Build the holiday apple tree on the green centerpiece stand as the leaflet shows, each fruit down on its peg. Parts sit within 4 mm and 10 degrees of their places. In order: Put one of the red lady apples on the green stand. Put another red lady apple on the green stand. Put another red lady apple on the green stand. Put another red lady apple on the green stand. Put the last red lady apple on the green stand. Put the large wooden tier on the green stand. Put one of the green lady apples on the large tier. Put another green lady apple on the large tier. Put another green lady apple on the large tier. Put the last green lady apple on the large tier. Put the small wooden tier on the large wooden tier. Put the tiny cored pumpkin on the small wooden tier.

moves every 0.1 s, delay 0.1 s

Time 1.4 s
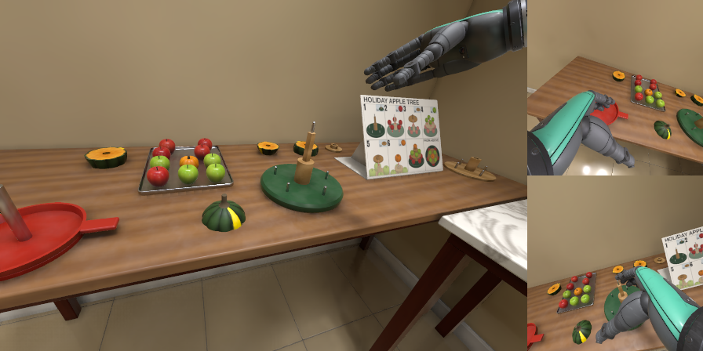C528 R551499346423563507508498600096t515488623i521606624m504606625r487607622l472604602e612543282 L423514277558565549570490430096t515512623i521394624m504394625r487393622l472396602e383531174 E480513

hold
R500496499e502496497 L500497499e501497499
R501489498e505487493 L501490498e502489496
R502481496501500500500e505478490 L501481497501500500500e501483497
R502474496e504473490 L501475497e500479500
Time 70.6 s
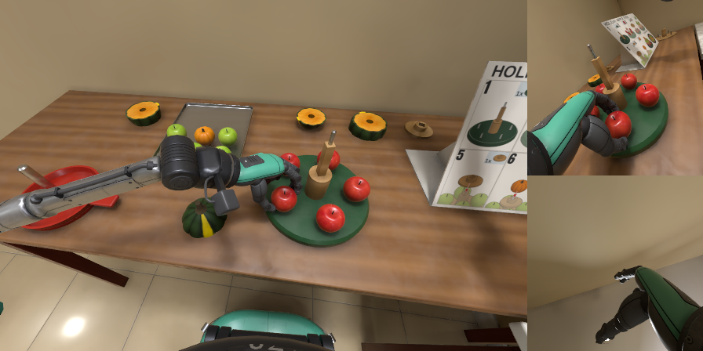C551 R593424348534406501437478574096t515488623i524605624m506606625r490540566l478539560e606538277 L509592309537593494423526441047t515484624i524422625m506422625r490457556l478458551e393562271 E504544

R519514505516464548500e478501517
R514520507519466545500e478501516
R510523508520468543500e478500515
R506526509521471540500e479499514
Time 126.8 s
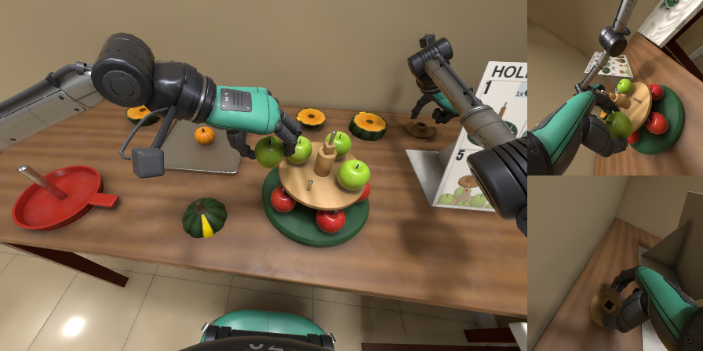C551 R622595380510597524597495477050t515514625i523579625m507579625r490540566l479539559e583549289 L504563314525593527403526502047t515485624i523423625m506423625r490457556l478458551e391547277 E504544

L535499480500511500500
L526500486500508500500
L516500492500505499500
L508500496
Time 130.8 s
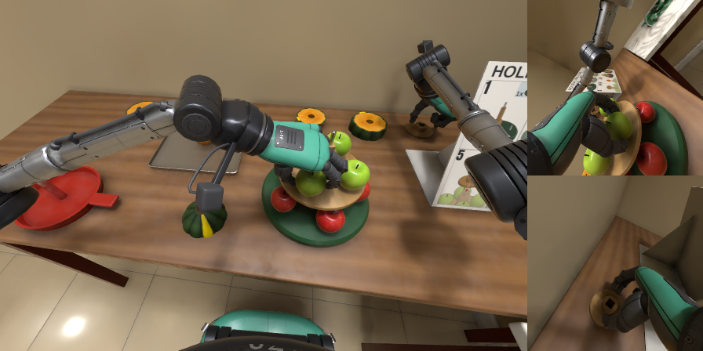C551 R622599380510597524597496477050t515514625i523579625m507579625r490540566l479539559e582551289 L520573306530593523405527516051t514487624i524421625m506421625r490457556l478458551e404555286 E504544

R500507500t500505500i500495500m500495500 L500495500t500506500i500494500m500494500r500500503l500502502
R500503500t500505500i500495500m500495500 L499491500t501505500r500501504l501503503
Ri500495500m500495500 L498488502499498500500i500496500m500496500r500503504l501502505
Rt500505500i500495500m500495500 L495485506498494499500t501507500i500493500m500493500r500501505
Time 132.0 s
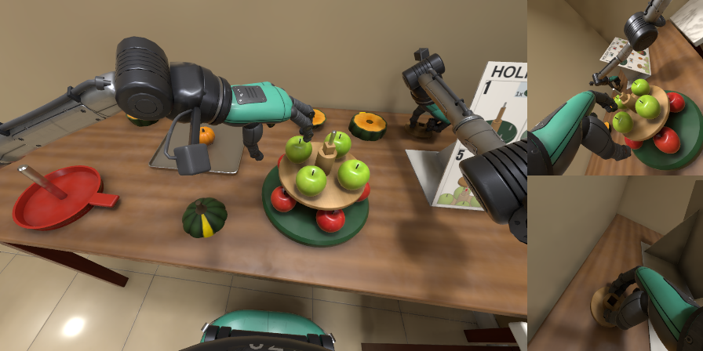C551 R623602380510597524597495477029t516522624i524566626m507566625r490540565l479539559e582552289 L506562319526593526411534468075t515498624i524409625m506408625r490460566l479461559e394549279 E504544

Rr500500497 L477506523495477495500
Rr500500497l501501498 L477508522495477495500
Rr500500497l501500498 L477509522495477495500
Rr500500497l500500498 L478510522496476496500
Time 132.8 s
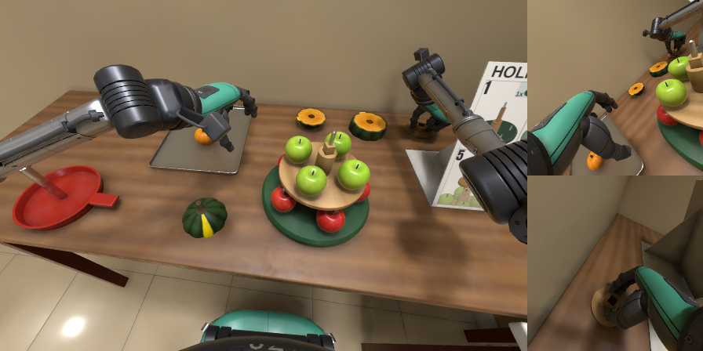C551 R623602380510597524597496477027t516524624i524566625m506566625r490540558l479540553e582552289 L486569338521593529459536416075t515498624i524409625m506408625r490460566l478461560e388553271 E504544

Rt501519495i499490497r500501499l500501499 L479514520497477495500
L478514520497477495500
L479514520496477494500
Rm500493498r499501499l500501499 L479514521497476494500
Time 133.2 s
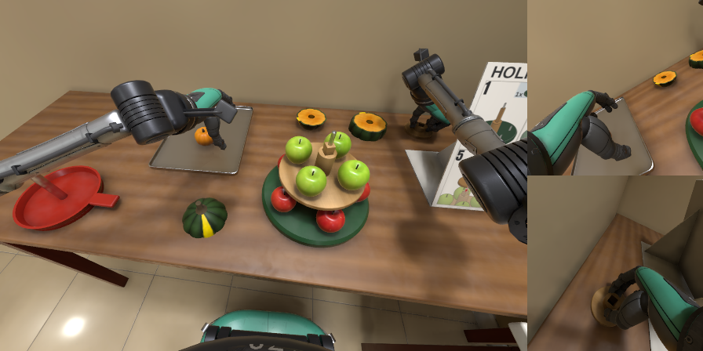C551 R623602380510597524597496477027t516524624i524565626m506566625r490542557l478540552e581552289 L476575347519593531493533406075t515498624i524409625m506408625r490460566l478461560e390556271 E504544

L479514521497476495500
L479514520497477495500
L479513521497477494500
L478512521497477494500e511507509
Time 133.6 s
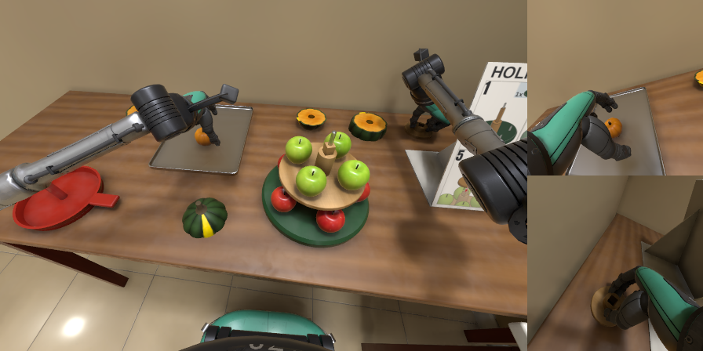C551 R623602380510597524597496477027t516524624i524565626m506566625r490542556l478541551e582552289 L466581356516593533529528408075t515498624i524409625m506408625r490460566l478461560e394561274 E504544

L480511519498479495500e511505509
L483509516498482496500
L487506513499485496500
L491503509499490498500
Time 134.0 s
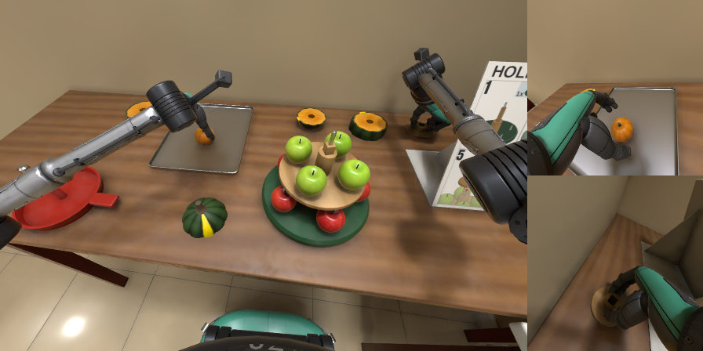C551 R623602380510597524597496477027t516524624i524566626m506566625r490542556l478541551e582552289 L457586364514593534558521421075t515498624i524409625m506408625r490460566l478461560e398563277 E504544

L495502505500495499500
L498501502500498500500
L500500501500499500500
hold
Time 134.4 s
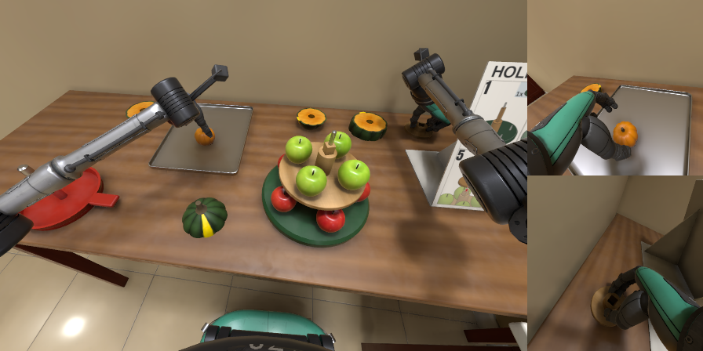C551 R623602380510597524597496477027t516524624i524566626m506566625r490542556l478541551e582552289 L454587366513593535566519427075t515498624i524409625m506408625r490460566l478461560e400564278 E504544

hold
L500500500
R501502499
R500498499
R499492499499499500500
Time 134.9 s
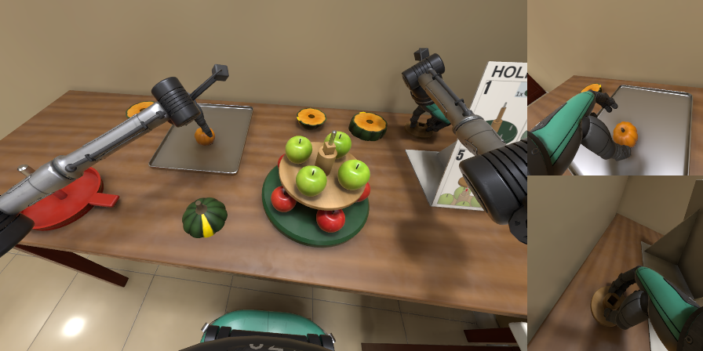C551 R623602380510597524597496477027t515524624i524566626m506566625r490542556l478541551e582552289 L454587367513593535566519427075t515498624i524409625m506408625r490460566l478461560e400564278 E504544

R493484499500496500500t501516496i498491497m500494498r500501500
R485478499500492500500t501513498i498492498m500495499
R475475497500487500500t502514497e521510486
R467474497500483500500t502517496i499491497m500494498e521510484
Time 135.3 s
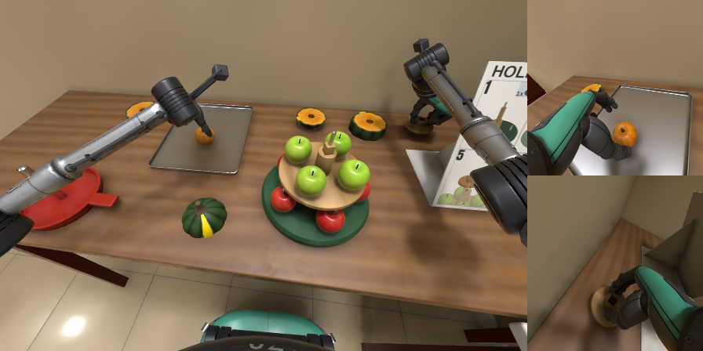C551 R618595380508597525599495486028t515524625i523566626m506566625r490543556l478541551e586554286 L454587367513593535566519427075t515498624i524409625m506408625r490460566l478461560e400564278 E504544

R461475495500479500500t502518495i499490497m500493497e519510484
R457476493499476500500t502519495m500492497e517509485
R457474491499475500500e516505487
R458473489500475501500
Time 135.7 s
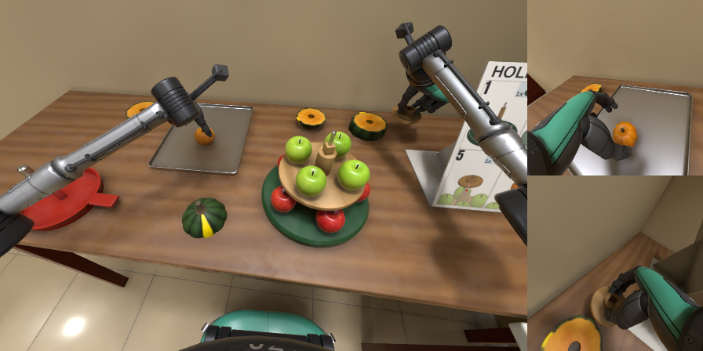C551 R601584377501597526598495517027t515524624i524565625m506566625r490543556l478541551e594558280 L454587367513593535566519427075t515498624i524409625m506408625r490460566l478461560e400564278 E504544

R459471487500475501500
R461471485499475500500
R462471483499475500500
R463471481500475501500
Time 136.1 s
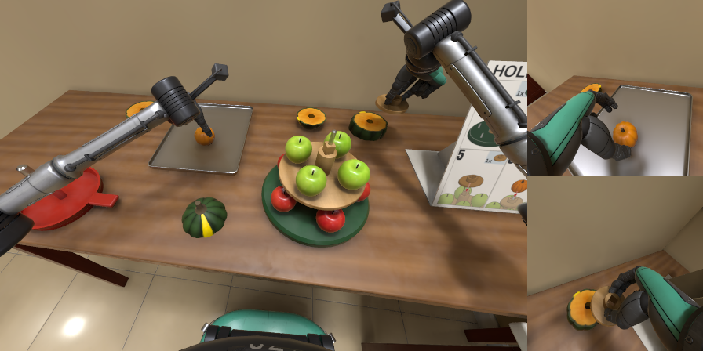C551 R583572371492597524586495551027t515524624i524565625m506566625r490543556l478541551e599559276 L454587366513593535566519427075t515498624i524409625m506408625r490460566l478461560e400564278 E504544

R465471479500475501500
R466471478499475500500e509493495
R466472476499474500500
R467473474500474501500
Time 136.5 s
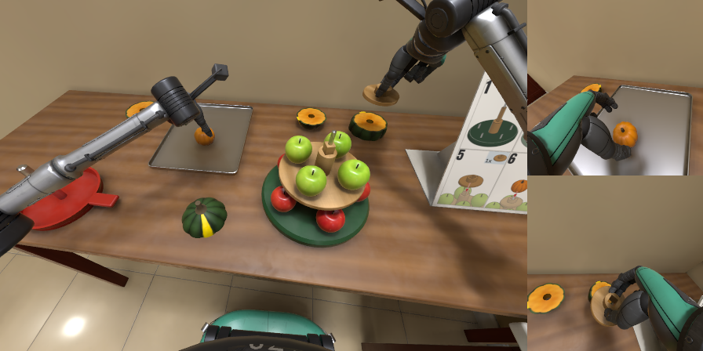C551 R568560362484597519562495579027t515524624i524565625m506566625r490543556l478541551e603557273 L454587367513593535566519427075t515498624i524409625m506408625r490460566l478461560e400564278 E504544

R468476472500475501500
R468477470499475501500
R469480469499475500500
R469483467499475500500
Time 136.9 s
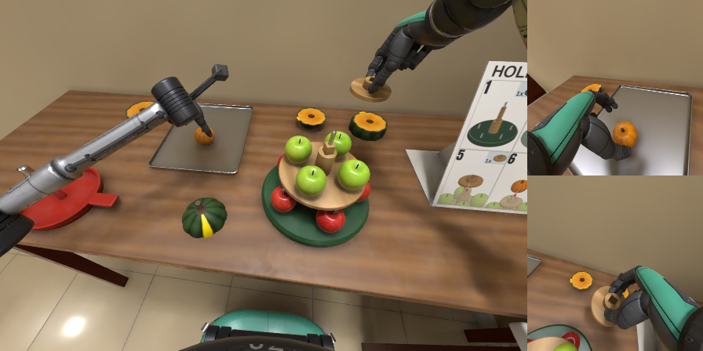C551 R554550349477597512529495596027t515524624i524565625m506566625r490543556l478541551e605556272 L454587367513593535566519427075t515498624i524409625m506408625r490460566l478461560e400564278 E504544

R470487465500475501500
R470491464500475501500
R471496464499475500500
R472500464499475500500t503519495i498490497
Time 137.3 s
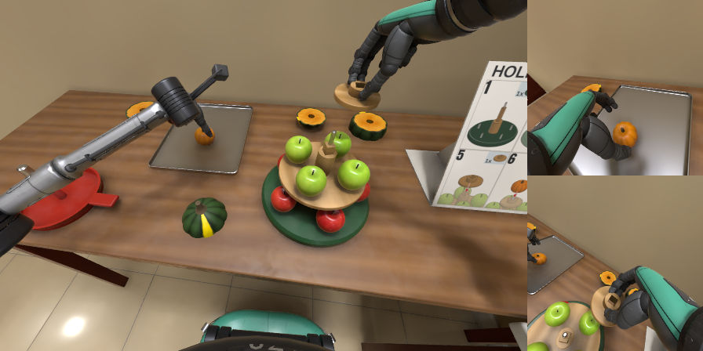C551 R541545334475597504493495600027t515524624i524565625m506566625r490543556l478541551e606556271 L454587367513593535566519427075t515498624i524409625m506408625r490460566l478461560e400564278 E504544

R475503468499478501500
R480504473499482501500
R486504480499487501500
R491503487500491501500
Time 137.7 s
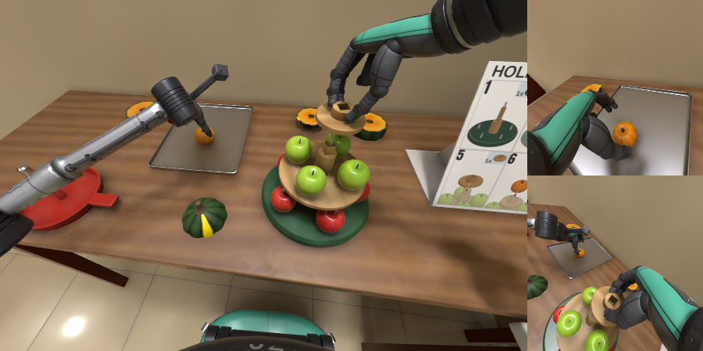C551 R531547321475597495464495593027t516524625i523566625m506566625r490543556l478541551e605559270 L454587367513593535566519427075t515498624i524409625m506408625r490460566l478461560e400564278 E504544

R495501494t502516496i499491497m500494498
Rt502513497i499492498m500495498
R500500500499500500500
R500500500
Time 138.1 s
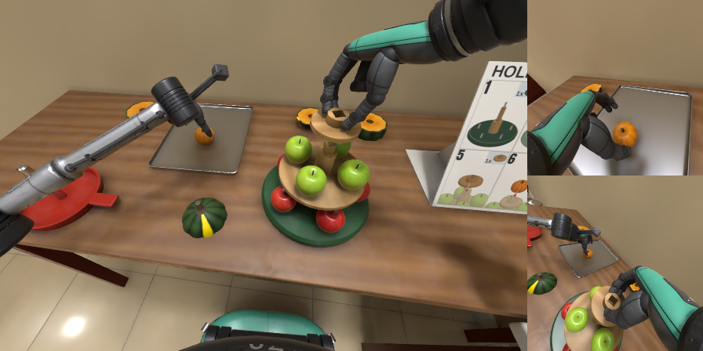C551 R529547318475597494459495591027t516524625i524566625m506566625r490543556l478541551e605561269 L454587367513593535566519427075t515498624i524409625m506408625r490460566l478461560e400564278 E504544

Rt501514497
R500501499500500499500
R501503499501500498500
R501504499
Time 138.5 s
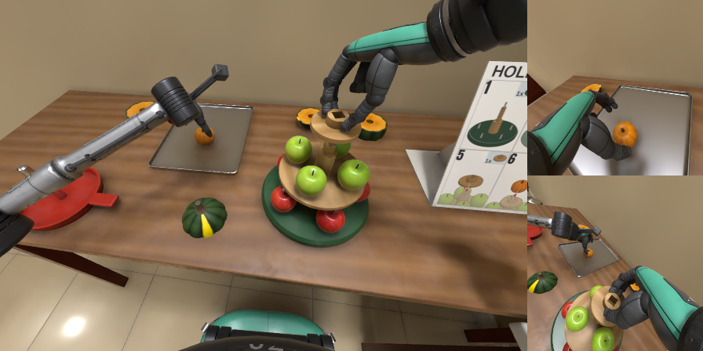C551 R529548318476597494459496591027t516524625i524566625m506566625r490543556l478541551e605561269 L454587367512593535566519427075t515498624i524409625m506408625r490460566l478461560e400564278 E504544

R501504499501500499500
R501505499
R500505499
R500505500
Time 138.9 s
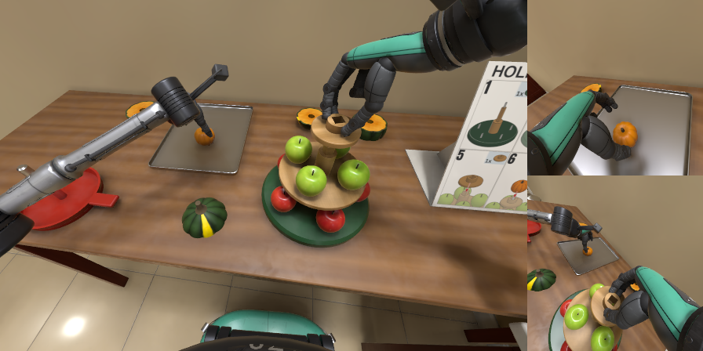C551 R530550318477597495459495591027t516524625i524566625m506566625r490543556l478541551e606561268 L454587367513593535566519427075t515498624i524409625m506408625r490460566l478461560e400564278 E504544

R500505500
R500505500
R500505500
R500505500
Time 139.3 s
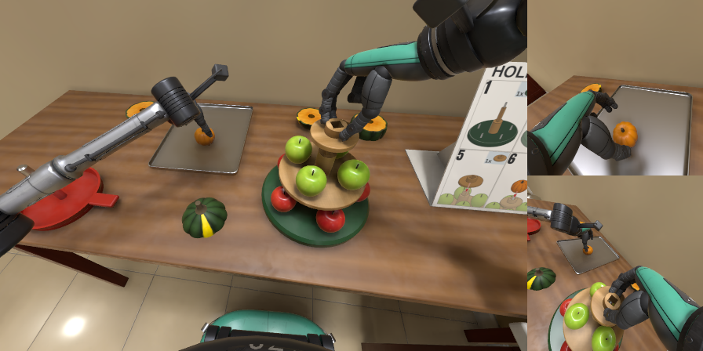C551 R530552318477597495459495591027t516524625i524566625m506566625r490543556l478541551e606562267 L454587367513593535566519427075t515498624i524409625m506408625r490460566l478461560e400564278 E504544

R500505500
R500505500
R500505499
R500505499
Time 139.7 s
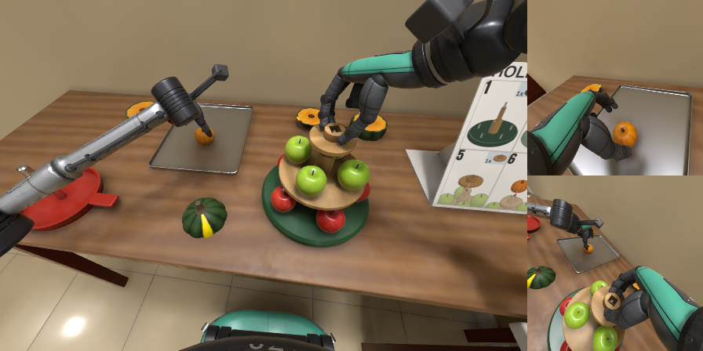C551 R530554318477597495459495591027t516524625i524566625m506566625r490543556l478541551e607563265 L454587367513593535566519427075t515498624i524409625m506408625r490460566l478461560e400564278 E504544

R500505500t500513497
R500505500
R500505500
R500506500
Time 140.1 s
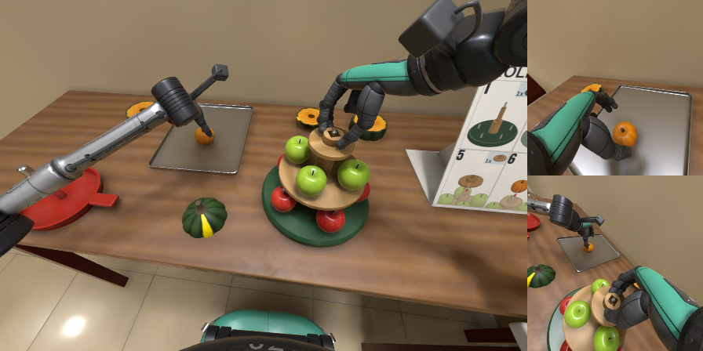C551 R530557318477597495459495591027t515524625i524566625m506566625r490543556l478541551e607564264 L454587367513593535566519427075t515498624i524409625m506408625r490460566l478461560e400564278 E504544

R500506499
R500505499
R500504500
R500505500
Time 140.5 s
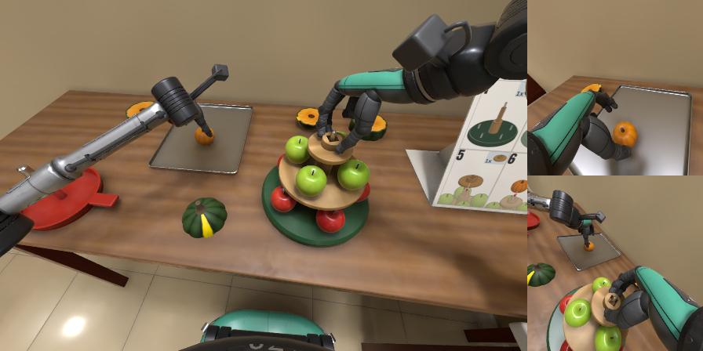C551 R530559318477597495459495591027t515524625i524566625m506566625r490543556l478541551e608565262 L454587367513593535566519427075t515498624i524409625m506408625r490460566l478461560e400564278 E504544

R500505500
R500505500
R500504500
hold
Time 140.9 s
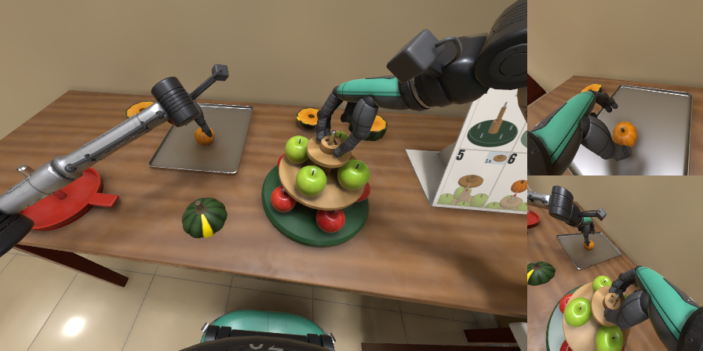C551 R530561318477597495459495591027t515524624i524566625m506566625r490543556l478541551e608566261 L454587367513593535566519427075t515498624i524409625m506408625r490460566l478461560e400564278 E504544

Rt501515496i499491497m500494498
Rt501517496i499490497m500493498
Rt502519496m500492498
Rt501514497i499492498m500494498 L500500500
R500501499t500505499i499497499m500498499 L501503500
R500500500t500499500i500501500m500501500 L501507501
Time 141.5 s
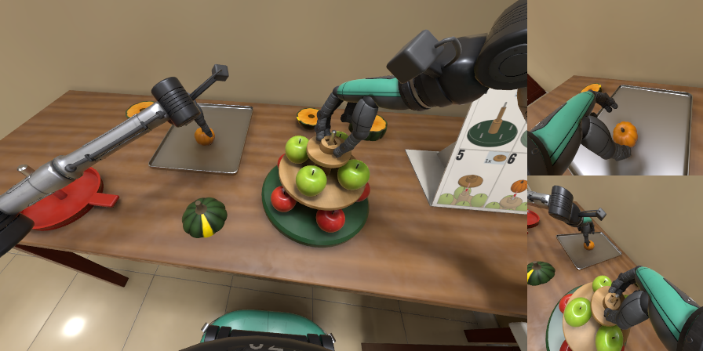C551 R530561318477597495459495591027t515524624i524566625m507566625r490543556l478541551e608566261 L454587367513593535566519427075t515498624i524409625m506408625r490460566l478461560e400564278 E504544

R500499500t500498500i500501500m500501500 L501512501
Rt500498500i500502500m500502500 L501516500
R500498499t500498500i500502500m500503500 L502518500
R500497499t500495500i500507500m500506500r500499501l500499501 L501518500t500498500i500503500m500503500
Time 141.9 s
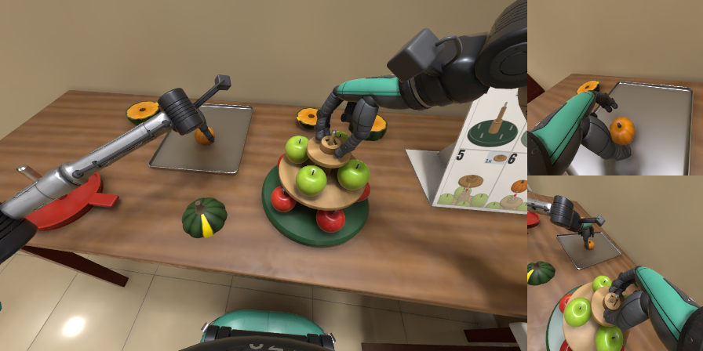C551 R530561318477597495459495591032t515521625i524568625m507569625r490543556l478541551e608566261 L455593367512593535566519427075t515498624i524409625m506408625r490460566l478461560e401566277 E504544

R501494500t500493500i500510500m500509500r500500503l501498503 L500515500t500496500i500505500m500505500
R503491500500502500500t500495500r500499504l501498505 L500510500t500496500i500505500m500505500
R511488499501505500500t500498500r500497504 L500504499t500496500i500505500m500505500
R521489499502509500500r500498505 Lt500496500i500505500m500505500
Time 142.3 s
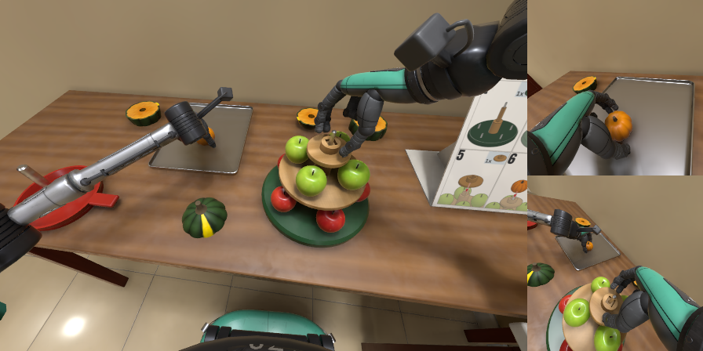C551 R531558318477597495461495592048t515515625i524578625m507577625r490542560l479539555e608565262 L455598367512593535566519427067t515495624i524414625m506413625r490460566l478461560e401568276 E504544

R535492499502514501500r500499505l500500502 Lt500496500i500505500m500505500
R545496499503519501500r500501503 L501500500t500496500i500505500m500505500
R552501500504522501500r500500502l500500502 L501500500t500496500i500505500m500505500
R555504502504524501500 Lt500496500i500505500m500505500
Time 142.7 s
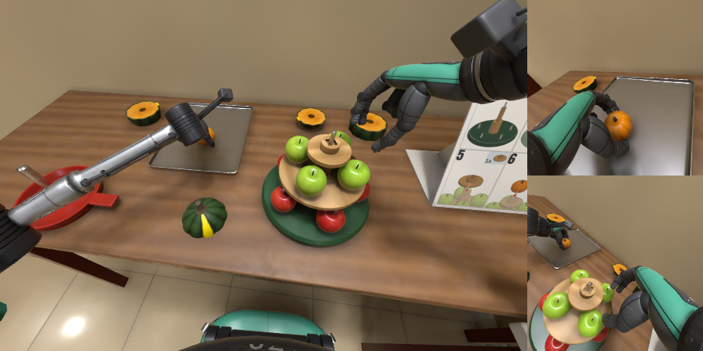C551 R547556318476597505483491598048t515515625i524578625m507578625r490540565l478539557e615562252 L455599367513593535566519427056t515490624i524420625m506419625r490460566l478461560e401568276 E504544

R555505503504525500500r500500501l501500502 Lt500501500i500499500m500505500
R553506503504525500500 Lt500496500i500501500m500501500
R552507503504525500500 Lt501489500i500504500m500503499r500500498l501499498
R551507503504525499500 Lt501483498i499507499m500505498r500500497
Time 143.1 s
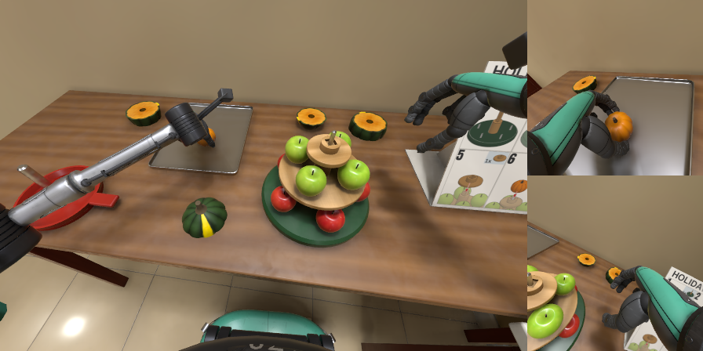C551 R570558320479596519520485597048t515515625i524578625m507578625r490540566l479539559e622560233 L455599367513593535566519427054t515490625i524421625m506422626r490460566l478461560e401568276 E504544

R549507501504525499500 Li499507499m500506498r500500497l501500497
R548508499504525499500 Lt501485498i499509499m500508498r500500497l501500497
R546509496504525499500 Lr500500497
R544510494504526499500 Lr500500497l500500498
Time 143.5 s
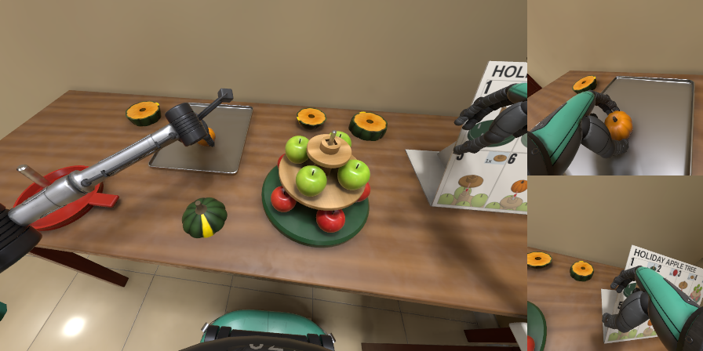C551 R592561321489594531553479582048t515515625i524578625m507578625r490540566l479539559e619568224 L455599367513593535566519427051t515488624i524421625m506422625r490460562l479461556e401568276 E504544

R543510491503526499500 Lr500500497l500500498
R541511489503526498500
R538511485503526498500 Lt500485499r500499497l500499498
R536512482503526498500
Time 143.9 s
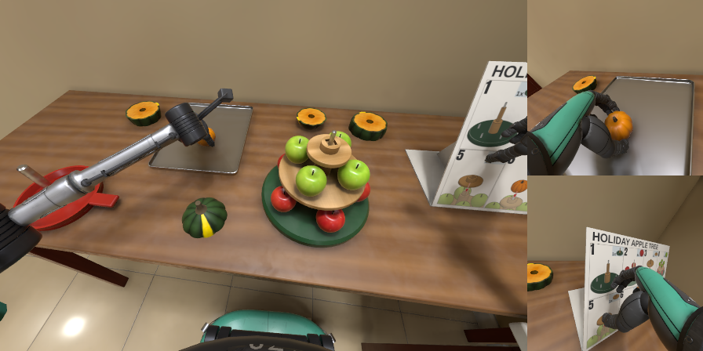C551 R611565317504592538579474556048t515515625i524578625m507578625r490540566l479539559e616573218 L455599367512593535566519427051t515488624i524422625m506422625r490460559l479460554e401568276 E504544

R534513480503525498500
R532513479503525498500e494505489 Lt501484498r500499499l500499499
R527511479502523498500e496503491
R522510481502519499500e496503494
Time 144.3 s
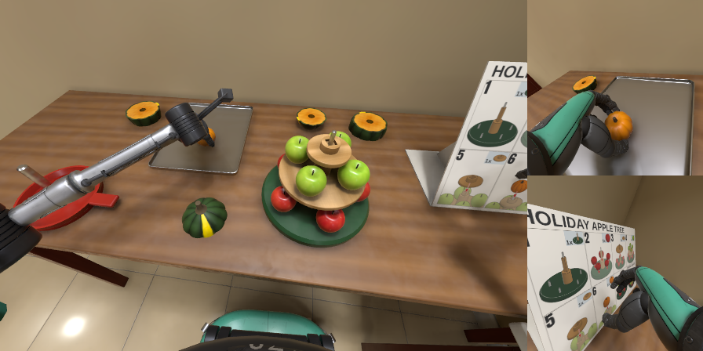C551 R625570308520590538592469523048t515515625i524578625m507578625r490540566l479539559e612576213 L455599367512593535566519427051t515488625i524422625m506422625r490459557l478459552e401568276 E504544

R515508486501514499500 Lr499499499l500499499e499497501
R510505492501509499500
R505502496500505500500
hold
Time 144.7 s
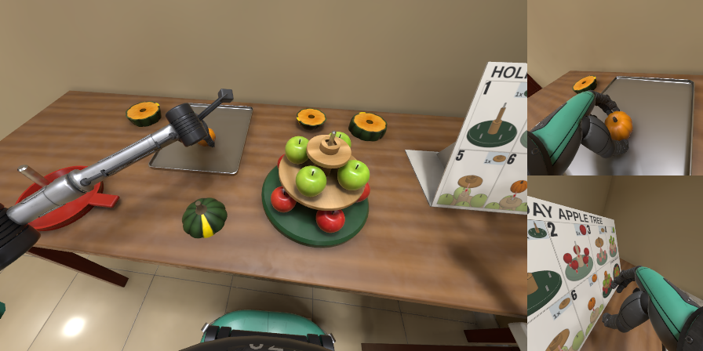C551 R632573303528589536595468506048t515515625i524578625m507578625r490540566l479539559e611577210 L455599367512593535566519427051t515488624i524422625m506422625r490458556l478458551e401568276 E504544

hold
hold
L500494499
L502488498
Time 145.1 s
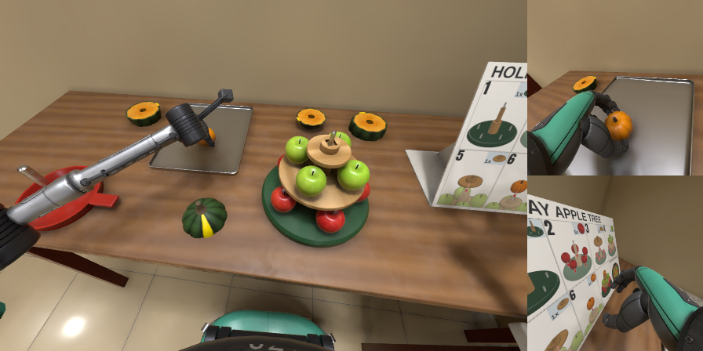C551 R632573303528589535595468505048t515515625i524578625m507578625r490540566l479539559e611577211 L455599367512593535566519427051t515488624i524422625m506422625r490458556l478458551e401568276 E504544

L507480495500503500500
L513474491500506500500
L521469484500509500500
L529466479500511500500
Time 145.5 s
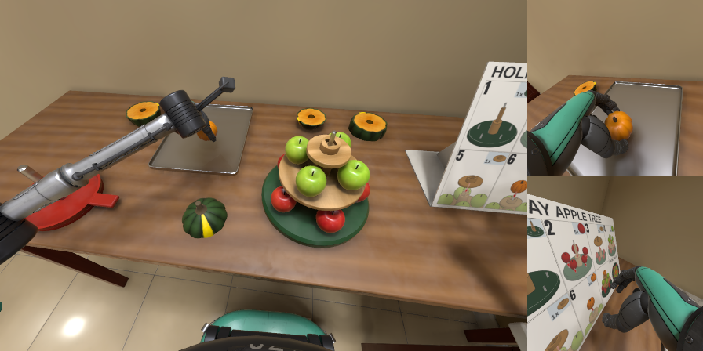C551 R632573303528589535595468505048t515515625i524578625m507578625r490540566l479539559e611577211 L459590364514593535562519424051t515488624i524422625m506422625r490458556l478458551e401566277 E504544

L534464476500514500500e503491510
L537465474500515500500e505491511
L538465473500516500500e509492512
L538465473499516500500e513493514
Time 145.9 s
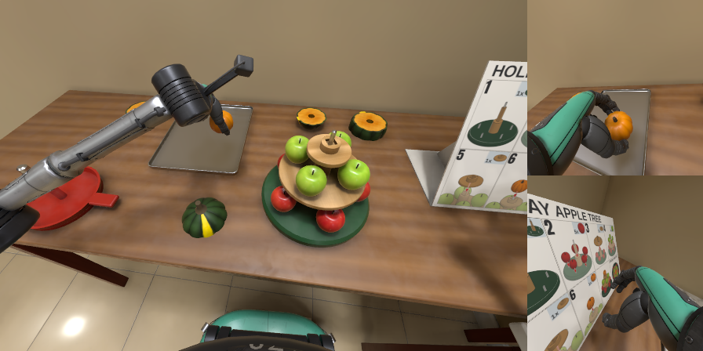C551 R632572303528589535595468505048t515515625i524578625m507578625r490540566l479539559e611577211 L474575353521593531545519413051t515488624i524422625m506422625r490458556l478458551e402563280 E504544

L538466474499516500500e516492517
L538466474500516500500
R500500500 L539466474500516500500
L540468474500516500500
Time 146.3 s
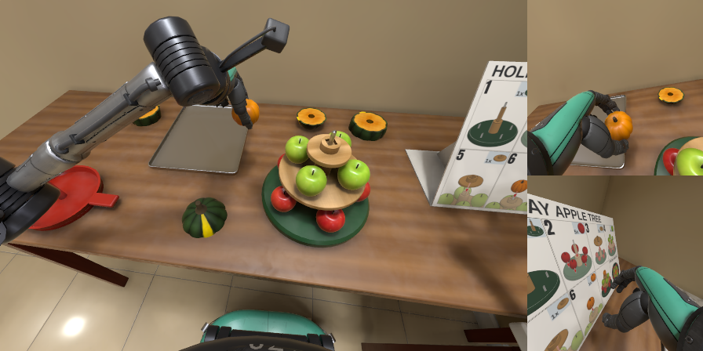C551 R632573303528589535595468505048t515515625i524578625m507578625r490540566l479539559e611577211 L491560342528593525523519405051t515488624i524422625m506422625r490458556l478458551e408560287 E504544

L541471472500516500500
L542474471500516500500
L544478471500516499500e530488516
L543484472499516499500
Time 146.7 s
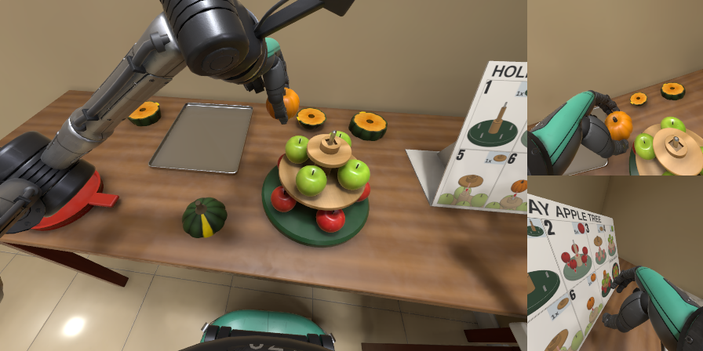C551 R632573303528589535595468505048t515515625i524578625m507578625r490540566l479539559e611577211 L510548330532593518500519402051t515488624i524422625m506422625r490458556l478458551e421556295 E504544

L538490475500514500500
L532495479500511500500
L522498485500507499500
L513500491500505499500
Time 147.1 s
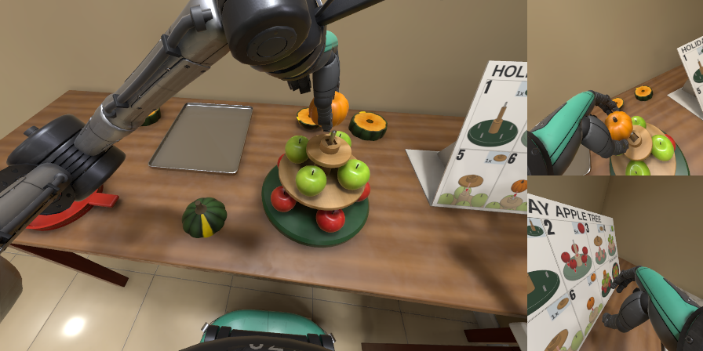C551 R632573303528589535595468505048t515515625i524578625m507578625r490540566l479539559e611577211 L525544319535593511482519403051t515488624i524422625m506422625r490458556l478458551e432552300 E504544

L506501496
hold
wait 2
L500500500
L500501500
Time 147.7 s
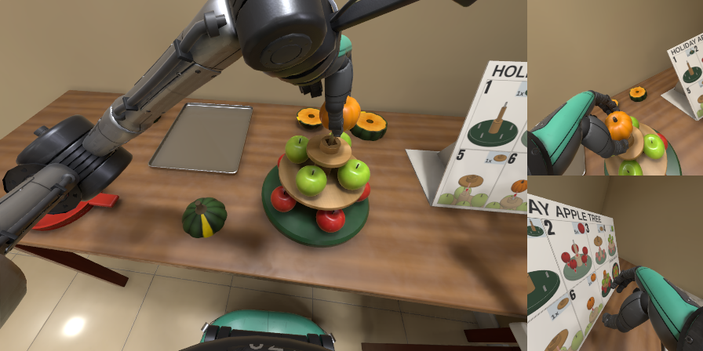C551 R632573303528589535595468505048t515515625i524578625m507578625r490540566l479539559e611577211 L528545318536593510479519404051t515488624i524422625m506422625r490458556l478458551e435553300 E504544

L501503501
L501504501
L501505501
L500505501
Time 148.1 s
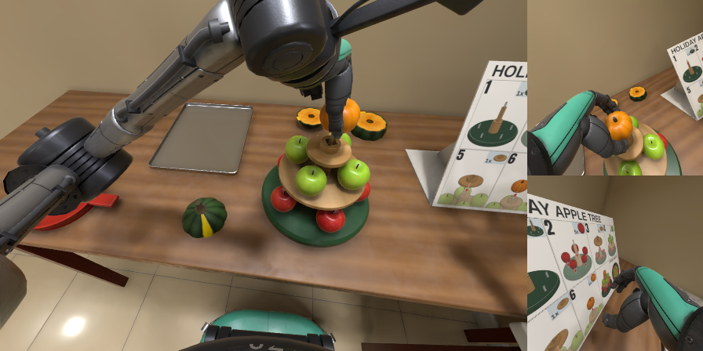C551 R632573303528589535595468505048t515515625i524578625m507578625r490540566l479539559e611577211 L528546318536593510479519404051t515488624i524422625m506422625r490458556l478458551e435553300 E504544

L500505500
L500505500
L500505500
L500505500
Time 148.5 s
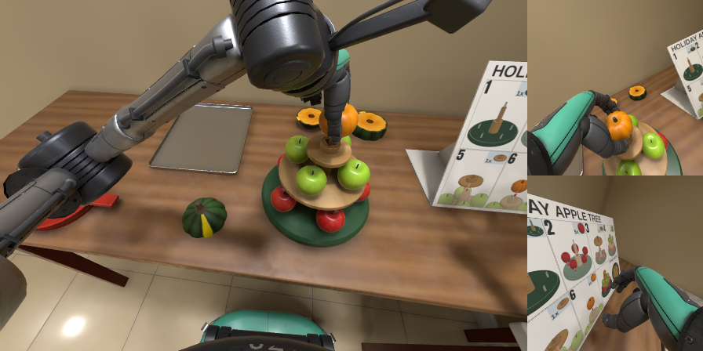C551 R632573303528589535595468505048t515515625i524578625m507578625r490540566l479539559e611577211 L528549318536593510479519404051t515488624i524422625m506422625r490458556l478458551e434555299 E504544

L500505499
L500505499
L500505500
L500505500
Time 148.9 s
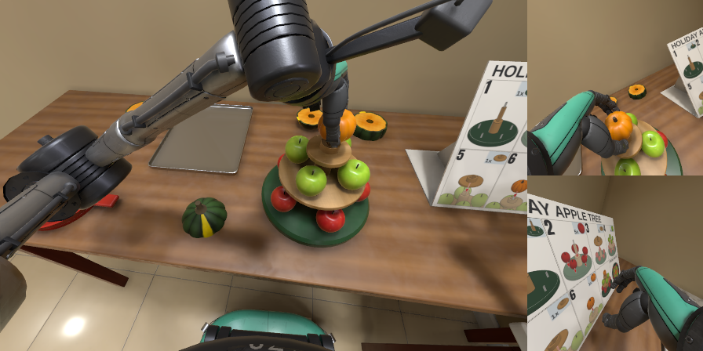C551 R632573303528589535595468505048t515515625i524578625m507578625r490540566l479539559e611577211 L528551318536593510479519404051t515488624i524422625m506422625r490458556l478458551e433556299 E504544

L500505500
L500505499
L499505499
L499504500
